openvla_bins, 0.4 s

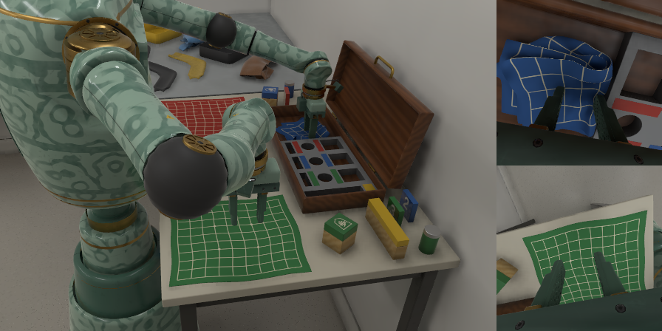R -2 100 893, -2 83 56, -99 8 -15, 41. L 191 -108 1413, -1 82 57, 18 56 -81, 41. Base. Camera 1537, 1 -83 -56

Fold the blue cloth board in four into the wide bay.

128 128 128 128 128 128 94 122 103 132 128 128 128 94 128 128 128
